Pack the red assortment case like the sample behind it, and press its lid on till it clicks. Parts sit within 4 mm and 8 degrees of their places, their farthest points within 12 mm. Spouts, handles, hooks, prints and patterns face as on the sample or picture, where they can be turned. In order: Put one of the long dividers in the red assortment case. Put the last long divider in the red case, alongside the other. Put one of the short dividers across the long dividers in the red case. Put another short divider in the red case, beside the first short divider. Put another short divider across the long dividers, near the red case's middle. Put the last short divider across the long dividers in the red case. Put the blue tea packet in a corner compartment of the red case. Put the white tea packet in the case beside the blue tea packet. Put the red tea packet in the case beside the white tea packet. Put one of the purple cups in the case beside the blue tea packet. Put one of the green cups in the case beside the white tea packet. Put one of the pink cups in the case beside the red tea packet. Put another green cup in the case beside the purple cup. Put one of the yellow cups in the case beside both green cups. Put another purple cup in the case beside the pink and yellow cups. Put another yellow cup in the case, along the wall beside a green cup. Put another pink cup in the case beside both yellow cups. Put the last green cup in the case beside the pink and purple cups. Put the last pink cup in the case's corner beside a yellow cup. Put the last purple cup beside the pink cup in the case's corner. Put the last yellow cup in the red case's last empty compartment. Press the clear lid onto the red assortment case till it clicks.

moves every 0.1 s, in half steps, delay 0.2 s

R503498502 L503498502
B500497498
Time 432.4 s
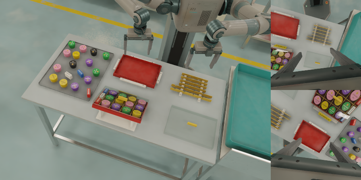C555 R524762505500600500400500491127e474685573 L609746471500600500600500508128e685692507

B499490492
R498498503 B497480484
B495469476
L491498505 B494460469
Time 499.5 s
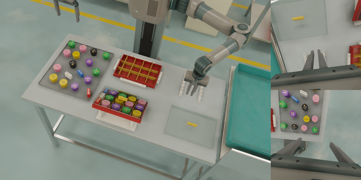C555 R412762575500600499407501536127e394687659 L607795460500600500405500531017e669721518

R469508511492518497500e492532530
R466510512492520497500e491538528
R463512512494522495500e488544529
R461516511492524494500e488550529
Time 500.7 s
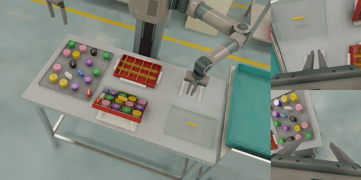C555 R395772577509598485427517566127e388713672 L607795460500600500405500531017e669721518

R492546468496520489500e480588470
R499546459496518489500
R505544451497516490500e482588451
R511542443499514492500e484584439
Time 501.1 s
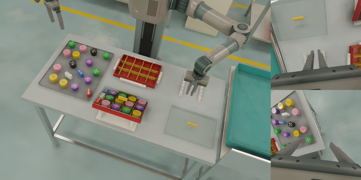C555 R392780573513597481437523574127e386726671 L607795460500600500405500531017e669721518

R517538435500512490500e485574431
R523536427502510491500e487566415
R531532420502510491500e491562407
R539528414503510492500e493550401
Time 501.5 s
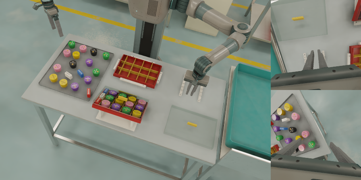C555 R393787564518596479445528579127e383739662 L607795460500600500405500531017e669721518

R547524410506510492500e496542394
R556520407509510492500e500534382
R563514405510512493500e505526375
R568508406512512494500e509510373
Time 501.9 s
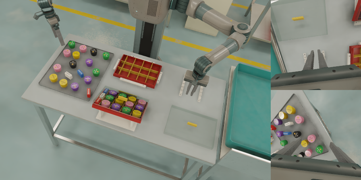C555 R399793550522596480452528583127e382748646 L607795460500600500405500531017e669721518

R571502408512510497500e513498374
R571496411513510500500e519492373
R570492415513510503500e524484377
R569486420512510507500e529476376
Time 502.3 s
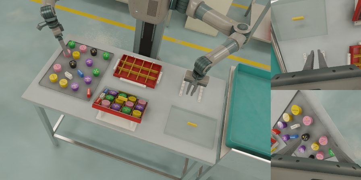C555 R410795533524596485458524588127e383751625 L607795460500600500405500531017e669721518

R564482426513510510500e531466388
R560478435511510511500e534464393
R554474440510510513500e535458406
R549472447509510515500e536456414
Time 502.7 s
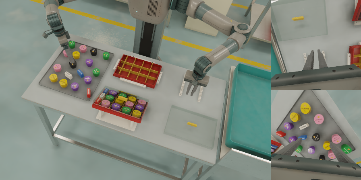C555 R421794519521598492463515592127e387747605 L607795460500600500405500531017e669721518

R541472453506510515500e537452420
R536472460506510515500e535458431
R531474463505508514500e533460437
R526474470503508512500e531462446 Le495500496
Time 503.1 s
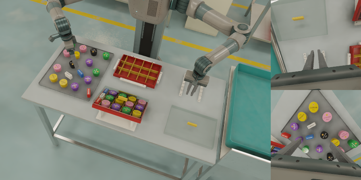C555 R430790509513599497468507594127e393740590 L607795460500600500405500531017e669721518

R520478475503506512500e529464456
R515480481501506511500e524468465
R512482484501504508500 Le494496495
R509486489500504507500
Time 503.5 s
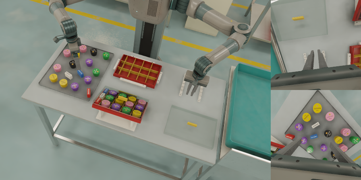C555 R434785503505600500472502596127e398733581 L607795460500600500405500531017e669721518

R505490494
hold
hold
R500498503
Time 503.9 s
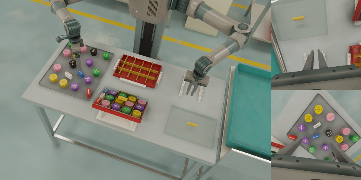C555 R436783501500600500474500597127e401729577 L608795460500600500405500531017e669721518

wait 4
R499498504
hold
R499496504
hold
hold
hold
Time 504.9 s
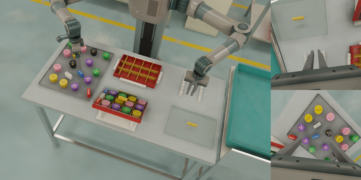C555 R436783501500600500474500597127e401729577 L607795460500600500405500531017e669721518

R500500503500506500460
R500506503500516500460
R500518503500538500460
R500532503500562500460
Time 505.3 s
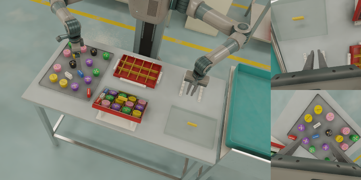C555 R436783501500600500476500597108e401729577 L607795460500600500405500531017e669721518

R500548503500582500460
R500562503500592500472
R499568502500598500500
R499568502498598499500
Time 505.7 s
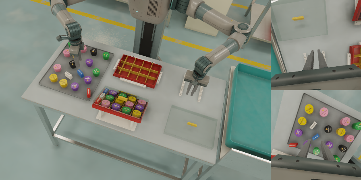C555 R436789501500600500512500599032e401731577 L607795460500600500405500531017e669721518

R500562503498588499500
R499552504498572499500
R500540503500550500500
R499528502500530500500
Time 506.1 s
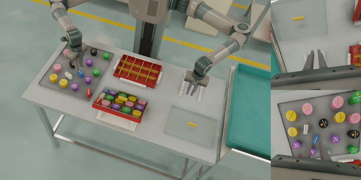C555 R436800501500600500562500579028e400737578 L607795460500600500405500531017e669721518

R499518502
hold
R500502503
hold
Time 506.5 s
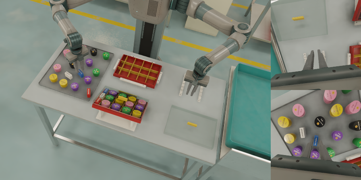C555 R436805501500600500575500566028e400740578 L607795460500600500405500531017e669721518

hold
R500510503
R499520502500502500500
R499526502
R499522502
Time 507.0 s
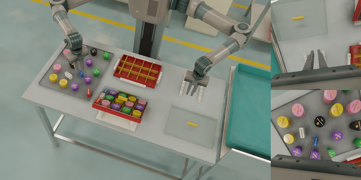C555 R436806501500600500575500566028e400741578 L608795460500600500405500531017e669721518

R500514503
hold
hold
hold
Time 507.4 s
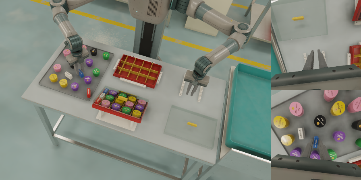C555 R436810501500600500576500565028e400743578 L607795460500600500405500531017e669721518

R499498502500500500495
hold
R499498502500500500495
R500498503500500500495
R500498503498500499495
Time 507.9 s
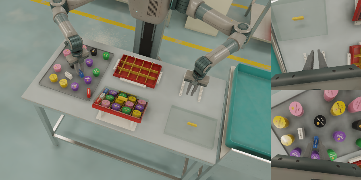C555 R436810501500600500576500566023e401743578 L607795460500600500405500531017e669721518

hold
hold
R499490502499500502495
R500478503
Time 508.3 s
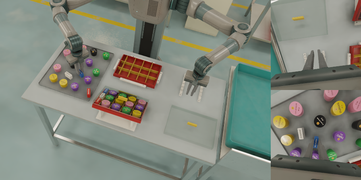C555 R436810501501600500576500566018e400743579 L607795460500600500405500531017e669721518

R505456506500504500500
R516436512500510500500
R544430529500524500500e501464496
R577438544500536500500
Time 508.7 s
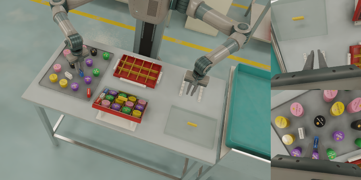C555 R437807501500600500576500565018e400742579 L607795460500600500405500531017e669721518

R610458564501550498500
R634476578501558498500
R650490587501562498500
R657496591501564498500
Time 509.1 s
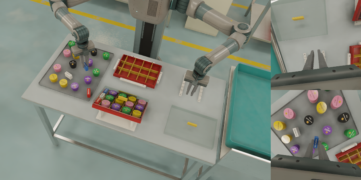C555 R447797507500600499587501550018e400736578 L607795460500600500405500531017e669721518

R659500592501564498500
R657502591502564497500e556496434
R651506589502562497500e565498429
R641512583502560497500
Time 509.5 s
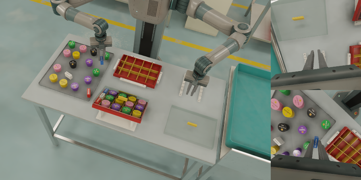C555 R473796521499600499599501516018e405736572 L608795460500600500405500531017e669721518

R619520571501552498500
R597526557501540498500
R570526541501526498500
R544522529501514498500
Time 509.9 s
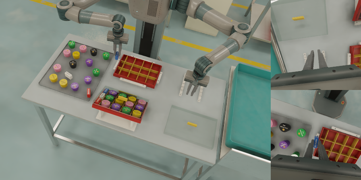C555 R497798535500600499598500481018e416736560 L608795460500600500405500531017e669721518

R522514517
hold
R502502504
hold
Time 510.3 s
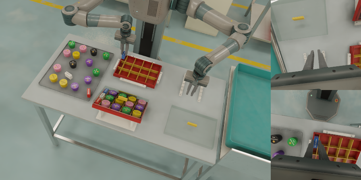C555 R506802540500600500595500470018e423739554 L608795460500600500405500531017e669721518

hold
hold
R499508502
R499520502
R499534502
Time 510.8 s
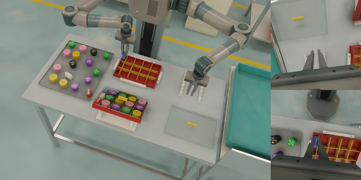C555 R507802540500600500595500469018e423740554 L608795460500600500405500531017e669721518

R499542502
R499536502
R500524503
R500512503
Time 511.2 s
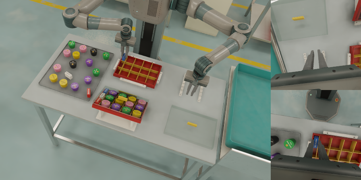C555 R507808540500600500595500470018e423743554 L608795460500600500405500531017e669721518

hold
hold
R499500502500502500510
hold
hold
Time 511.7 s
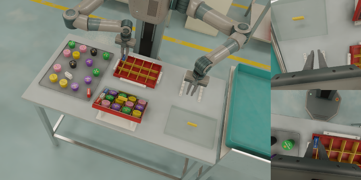C555 R507810540500600500595500470018e423746555 L608795460500600500405500531017e669721518

hold
R499496504
R498488503500498500500
R494478501500496500500
R480464493500488500500
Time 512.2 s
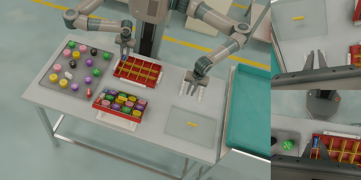C555 R507810540500600500595500469028e423746555 L608795460500600500405500531017e669721518

R459456481500478500500
R424462464500464500500
R391474449500452500500
R365488436500444500500
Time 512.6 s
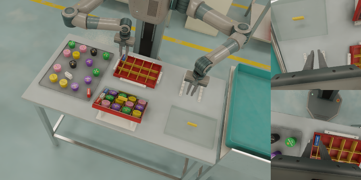C555 R504806539500600500597500475028e421742556 L608795460500600500405500531017e669721518

R351494428498440499500
R346498425497438500500e436492574
R343498425497436500500e447492565
R343498425499436502500e459492554
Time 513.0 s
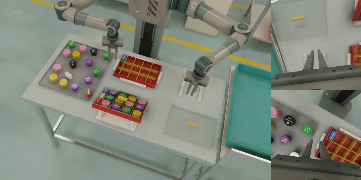C555 R484803528500600501600500504028e409740568 L607795460500600500405500531017e669721518

R343500425499436502500e467494543
R343498425499438502500e478494531 Le494502495
R346498425497438500500
R354496428497438500500
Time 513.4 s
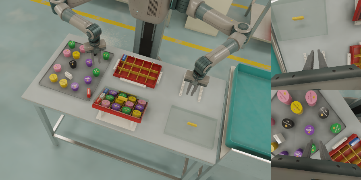C555 R458803515501600501592499540028e400738578 L608795460500600500405500531017e669721518

R363502435496440502500
R383504443498448503500
R405508452498460503500
R434512467499474502500
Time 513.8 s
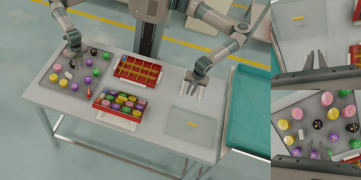C555 R433803503501600501572499570028e398738581 L607795460500600500405500531017e669720518

R459514478499486502500
R479510489
hold
R497502500
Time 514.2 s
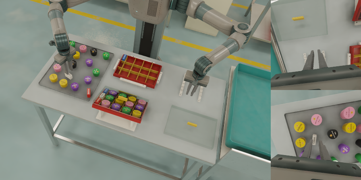C555 R419805496501600500558499582028e399738580 L607795460500600500405500531017e669721518

hold
hold
hold
R500510500
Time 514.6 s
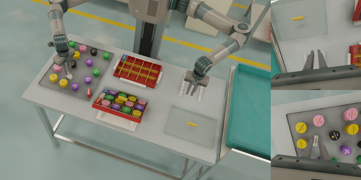C555 R418806496500600500557500582028e400739579 L607795460500600500405500531017e669720518

R500520500
R499526502
R500522503
R500514503
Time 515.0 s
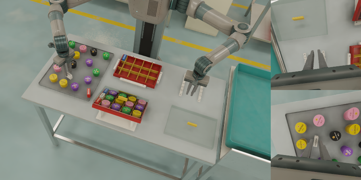C555 R418808495500600500557500582028e400740579 L607795460500600500405500531017e669720518

hold
hold
hold
R500498503500500500495
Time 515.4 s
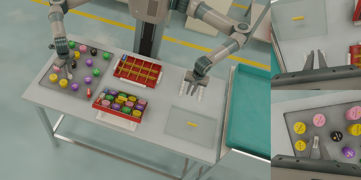C555 R418810495500600500557500582028e400741579 L607795460500600500405500531017e669720518

hold
R500498503500500500495
hold
R499498502500500500495
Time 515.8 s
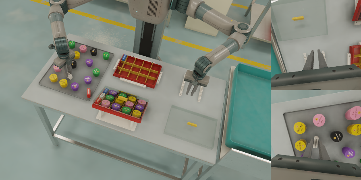C555 R418810495500600500557500582018e400741579 L607795460500600500405500531017e669720518

hold
R499496502
R500490503
R502478504
R508456506500494500500
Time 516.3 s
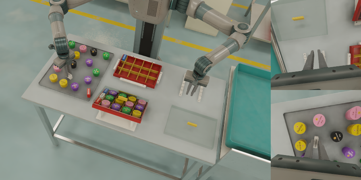C555 R418810495500600500557500582018e400741579 L607795460500600500405500531017e669720518

R518436509500486500500
R549430518500462500500
R582438531500440500500
R620456544500418500500
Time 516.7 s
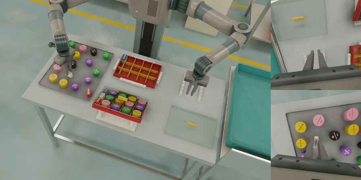C555 R419805496500600500555500584018e400738579 L607795460500600500405500531017e669720518

R647476555500406500500e509488485
R663490560501400498500e518496473
R671496563501398498500e526500462
R672500564501398498500e538502451
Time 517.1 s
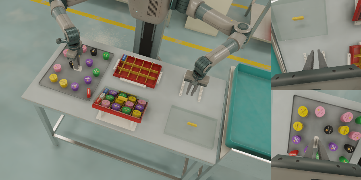C555 R436796502499600499516501599018e400735579 L607795460500600500405500531017e669720518

R674500566501398498500
R670506565501398498500
R666512562501398498500
R651520556501402498500
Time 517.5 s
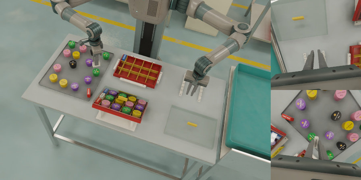C555 R465796512499600499458500591018e405734572 L608795460500600500405500531017e669721518

R633526550501410498500
R602526541501428498500
R574522532501448498500
R545514520501470498500
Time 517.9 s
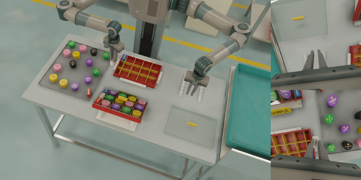C555 R491799521499600499415500553018e416736560 L608795460500600500405500531017e669721518

R524508511
R511502506500494500500
hold
hold
